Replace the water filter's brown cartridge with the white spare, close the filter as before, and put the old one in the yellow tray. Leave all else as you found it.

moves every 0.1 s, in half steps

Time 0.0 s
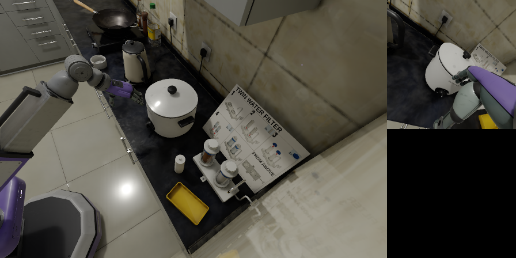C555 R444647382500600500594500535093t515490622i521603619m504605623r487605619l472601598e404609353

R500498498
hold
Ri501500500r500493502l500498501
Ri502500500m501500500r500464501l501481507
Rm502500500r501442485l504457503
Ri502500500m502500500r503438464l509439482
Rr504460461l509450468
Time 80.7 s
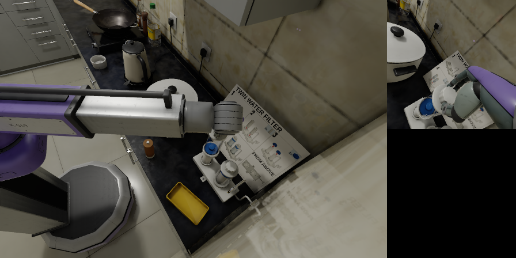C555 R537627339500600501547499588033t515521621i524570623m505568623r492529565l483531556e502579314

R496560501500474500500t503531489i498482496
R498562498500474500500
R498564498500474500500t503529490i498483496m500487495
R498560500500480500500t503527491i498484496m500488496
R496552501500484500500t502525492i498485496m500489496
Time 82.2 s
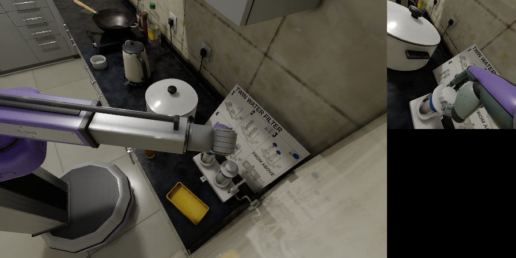C555 R537649339500600501538499592033t515521622i524570623m506569623r492529565l483531556e506599313

R496500499500540498500
R498498498500540500500t503529490i498483496
R496498499498538500500t504527491i498484496m500487495
R495498497498538500500t505525492i498485496
R495498497498540498500t505524493i498486497m500488496
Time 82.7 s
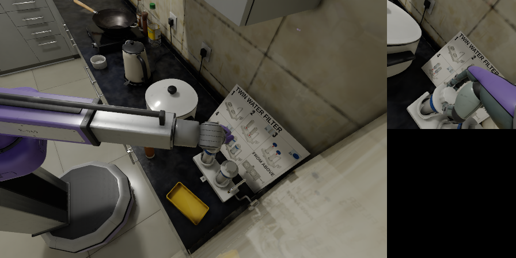C555 R537649339500600501567500574034t513521621i524570623m506570623r492529565l483531556e497599316

R495500497498544500500
R493500497498568500500t505525492i498484496m499487495
R496500499498594500500
R494500499500610500500
R494500501500612500500t505526492i498482496m500485495
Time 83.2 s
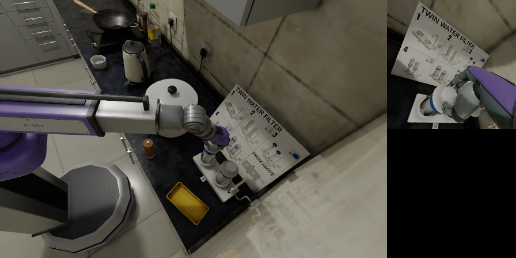C555 R537650338499600501599500510033t514522621i524571623m505570623r492529565l483531556e485599328

R494500501498612500500t505529490i498480495m500484494
R496500501496612501500t505530489i498479495m500483494
R496500501498614500500
R496500501498614500500
R496500501498614502500t505529490i497480495
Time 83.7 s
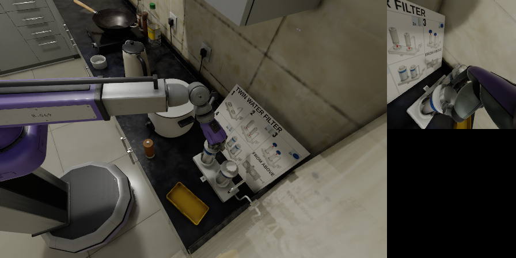C555 R537650338501600501563500423033t515522622i525571623m506570623r492529565l483531556e489600350

R498500502498614502500
R498500502498612502500t505527491i497482496m500485495
R498500502499614504500t504526492m500486496
R498500502501614504500t504525492i497483496m500487495
R500500502500606502500t504524492
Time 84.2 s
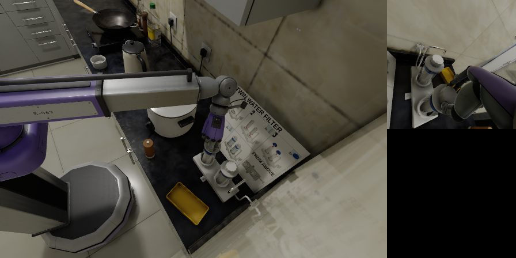C555 R536650338501600500471501404034t515522622i524571623m506570623r492529565l483531556e513600361

R500500500500570502500t504522493i498484496m499488495
R500498500501528504500m499488496
Rt504524492i498483496m500487496
Rt504528491i498481496m500485495
Rt504529489i497480495m500484494
R500500500t502515496i499490498m500492497
Rt500499500i499500500m499500500r500500501
R500498500502498500500i500501500m500501500r500500501
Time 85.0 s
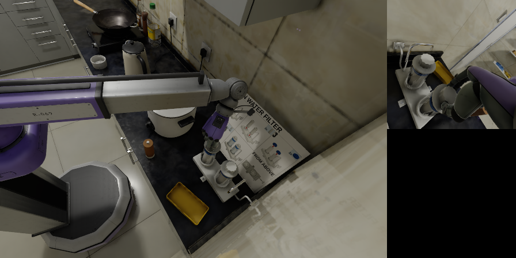C555 R536650338500600500451500413035t515521622i524571623m506570623r492529565l483531557e522600359

R500498500502494500500t500499500i500501500r500500499
R500498500500488500500m500501500r500500499
R500498500500480500500t500499500i500501500
R498498500500464500500t500496500i500504500m500505500r499500500
R498498498500442500500i500506499m500507499r499500504l499500502
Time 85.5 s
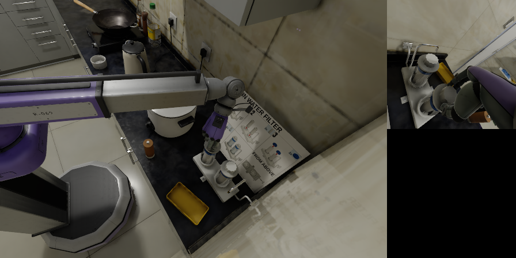C555 R537650339500600500465500406040t515519622i524575623m506573623r493529565l484531557e518600360

R498498498500420500500t500498500m501507499r499499506l499500509
R498498498500404498500i500502500m501503500r499502509l500500506
R498496498500396498500l500501509
R496496499500394498500i500499500m500499500r500502505l500501505
R496498499500392498500r500501503l499502504
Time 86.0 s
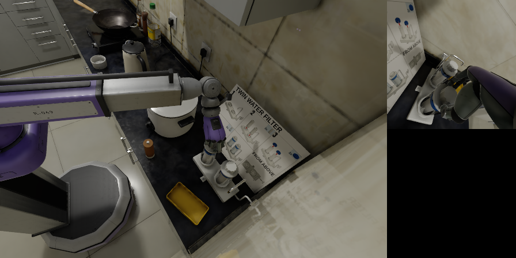C555 R537650339499600500544500410047t515517622i524579623m507579623r491531576l483532566e497599356

R496498499502390498500r500501502l500501502
R498498498502392498500l500501502
R497498496502394498500
R497498496502392498500
R499496496502392498500l500500501
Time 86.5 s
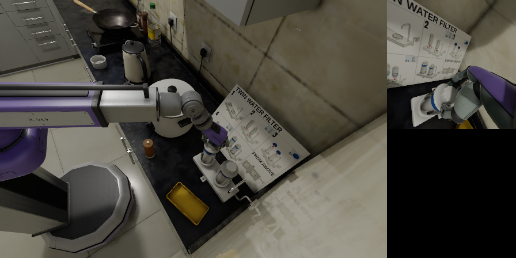C555 R536650339499600499599501484047t515517622i524578623m506578622r491532578l482533569e484600338

R500496498502392500500
R500498498504392499500l500500501
R500498498504392499500l500500501
R500498498504390499500
R500498498502390502500l500500501
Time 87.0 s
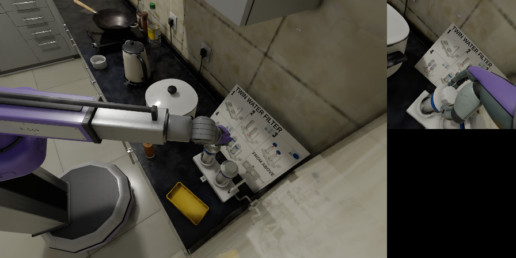C555 R536650339500600499572501570047t515517622i524578623m506579622r491532578l482533569e494600318

R500498498502390502500
R500496498502392502500l500500501
R500496498502392502500
R500496500503390504500
R498498500501392504500
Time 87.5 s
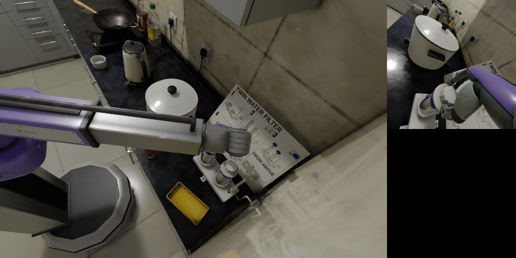C555 R537650338501600500485501599047t515517622i524578623m506579622r491532578l482532570e519599314

R498498500501414504500
R498498498500454502500
R498496498
R498496498500498502500
hold
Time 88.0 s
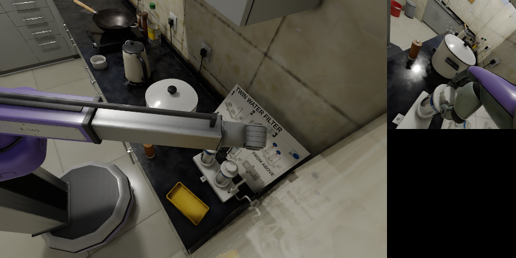C555 R537650338500600500448500585047t515517622i524578623m506579622r491532578l482532570e529599318

Rt500501500i500499500m500499500
R498498500500502500500t500504500i500495500m500495500
R498498500500504500500t500508500m500492500
R498498500500508500500t500508500i500495500m500496500
R498498498500516500500t500498500m500496500
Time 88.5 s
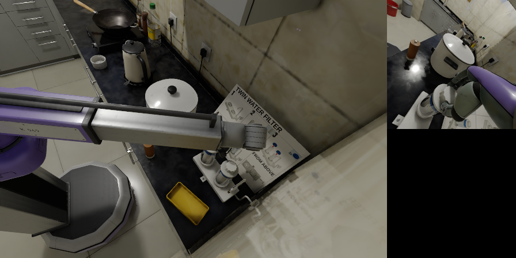C555 R537650339500600500452500588037t515521622i524573623m506573623r491532578l482532570e529600317

R498498498500536500500i500497500m500501500
R498498498500560500500t501508498i499498500m500496499
R498498498500584500500t503527492i498489498m499487496r500499496l501499498
R498498498500600500500t505542482i497481495m499479492l502499496
R498498500500610498500t506543479i497477494m499476490r500499496
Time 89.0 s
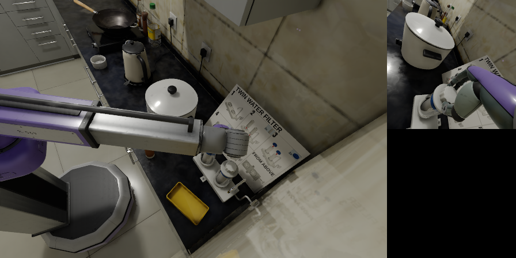C555 R537650338499600500514500599033t515523621i523571622m506572622r491531575l482531567e514600313

R498498500500610498500t506543479i498476494m499475490r500499496l502500496
R498498500500612498500r500499496l501500496
R498498500500612498500t505541480i498478494m500477491r500499496
R496498499500610498500t504537483i497481495m501480492r500499496l501499496
R496498501500612498500t504531488i497486497m501484494r500499496l501500496
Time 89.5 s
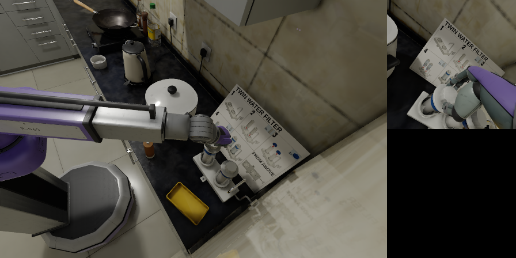C555 R537650338499600501590501543033t513524621i525571623m506572623r492529571l483531561e490600321

R498498500498612498500t504525492i497489498m500486496r500499496l501500496
R498498500498610498500t504520493i497491498m500488496r500499496
R498498500498610498500t504518495i498492499m500489497r500500496l500500498
R498500500498610498500t503516496m499490497r500500496
R498498498496610501500t503519494i498489498m499487496
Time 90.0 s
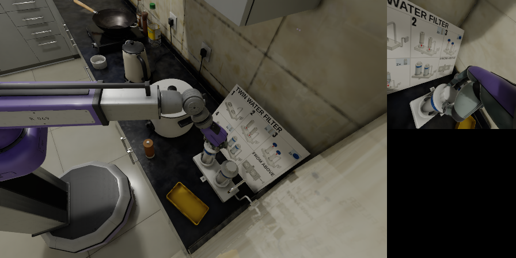C555 R537650339500600502587501450034t515523622i524572623m506573623r492529566l483531557e485600342

R498498498496612501500t503523492i498487497m499485495r500500497
R500498498498612500500t503525492i498486497m500484495
R498498498498612502500t503529490i498484497m500483494
R498498500498610502500t504533487i498483496m500481493
R498498500498612502500
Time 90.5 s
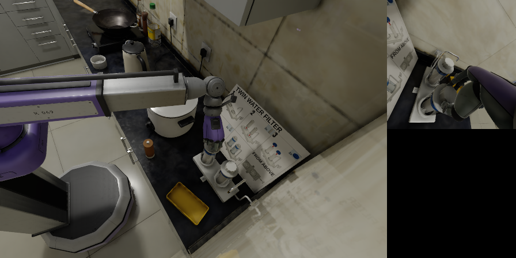C555 R537650339501600501509501400033t515523622i525571623m506572623r492529565l483531556e503600359

R498498498498612502500t503532488m500482494
R498498498501604504500t503530488i497484496m500483494
R498498498501568504500t503529489i497485497m500484494
Rt503528490i497487497m500485495
Rt503524492i497489498m500487496
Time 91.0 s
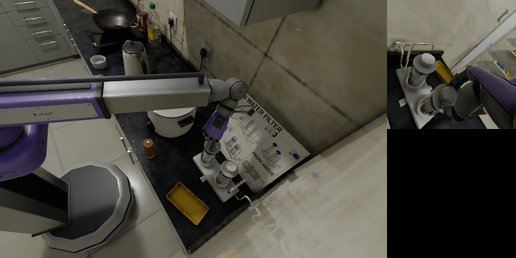C555 R537650339500600500451500413033t515523622i525571623m506572623r492529565l483531557e522600359

R498498500500500500500t502519494i498491498m500489496r500500498
Rt502521493i498490498
Rt502523493i498489498m500487496
R498498498t501512497i499494499m500493498r500500499
R498498498500496500500t500499500i500499500m500499500r500500501
R498498498500488500500i500501500m500501500
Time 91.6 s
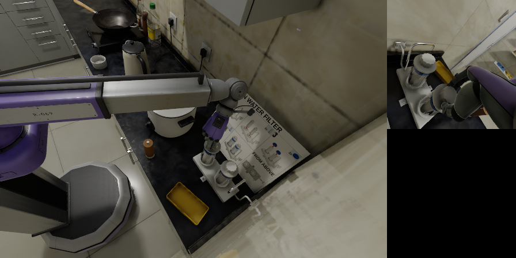C555 R537650338500600500453500412036t515521622i524572623m506573623r492528565l483531557e522600359

R498498500500480500500
R498498500500462500500t499500500i500501500m500501500r500500499
R498498498500442500500t499499500i500501500m500501500
R498498498500422500500t499495500i500504500m500505500r499500500
R498498498500404498500i499506500r500500503l500499505
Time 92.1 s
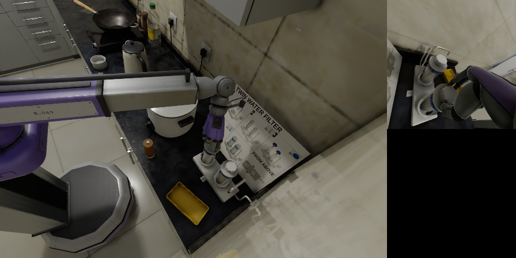C555 R537650339499600501498501400043t515518622i524576623m506576623r492528565l483531557e512600361

R498498498500394498500t500497500m500503500r499502509l499500509
R498496498500392498500i499501500l500500506
R498496498500392498500i500499500l500502509
R498498498502392498500t500501500r500501503l500502506
R498498498502394498500r500501503
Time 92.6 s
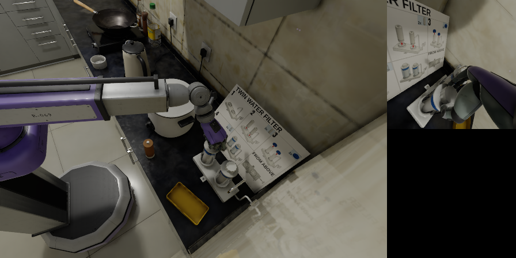C555 R537650339498600500580501440047t515517622i524578623m506578623r492531576l482532568e489600350

R498498498502392498500r500501503
R498496498502392498500l500501502
R497496496504392497500
R499496496504392497500
R499498496504392497500
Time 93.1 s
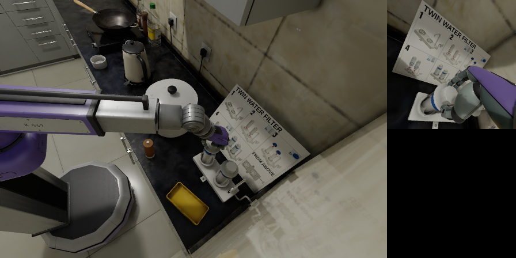C555 R536650339500600499595501530046t515517622i524578623m506578623r491532578l482533570e485600329

R500498498504392499500
R500498498504392501500
R502496500502392502500
R502496498502390500500
R500498498502392502500
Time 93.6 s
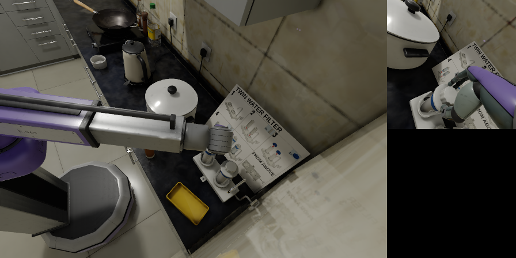C555 R537650338501600499531501595046t515517622i524578623m506578623r491532578l482533570e503600314

R500498498502392502500
R500498500503392504500
R500496500501392504500
R500496500500416502500
R498496498500454502500
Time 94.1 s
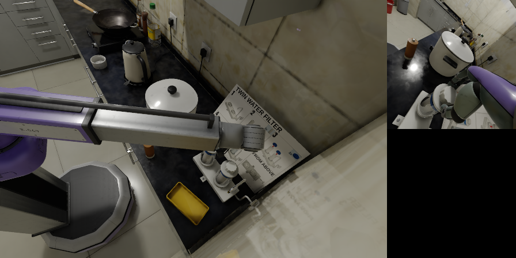C555 R537650339501600500450500587046t515517622i524578623m506578623r491532578l482533570e527600317

hold
R498498498
hold
hold
hold
R498498500500502500500t500502500i500497500m500496500
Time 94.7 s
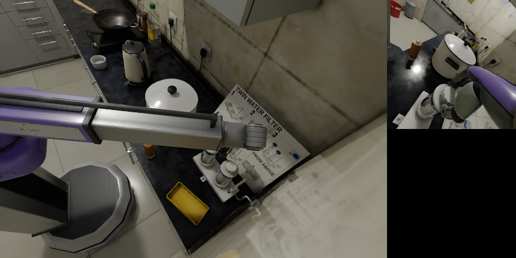C555 R537650338500600500448500586046t515517622i524578623m506578623r491532578l482533570e529600318

R498498500500504500500t500506500i500495500m500495500
R498498500500508500500t500509500i500495500m500494500
R498496498500516500500t500504500i500495500m500494500
R498496498500536500500t500498500i500495500m500498500
R498498498500560500500t502516496i499492499m500491497r500499498l501499499
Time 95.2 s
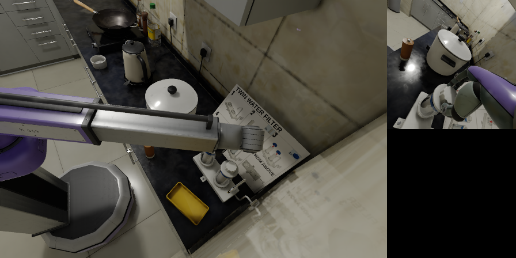C555 R537650339499600500465500594037t514520622i524572623m506573624r491532578l482533570e526600316

R498498498500584500500t504534487i498484496m499483493r500499496l501499497
R498498498500600498500t506545478i497478494m499477490l502499496
R498498498502608498500t506542480i497479494r500499496l502499496
R498498500502612498500i497478494m500477491r500499496l502499496
R498498500500612498500t506539482i497479495m500478492r500499496l501499496
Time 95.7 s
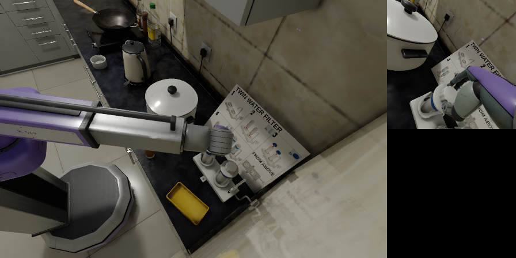C555 R537650338499600500551500586033t515523622i524571623m506571623r492530573l484531564e504600314

R498498500500612498500t505535485i497481496m500481493r500499496l501499496
R496498501500610498500t504530488i497485496m499483494r500499496l501499496
R496498501500612498500t503524492i498487498m499486496r500499496
R498498500498610498500t503518494i498490498m499489496r500499496l500500498
R498498500498610498500t503516496i499491499m500490497r500499496
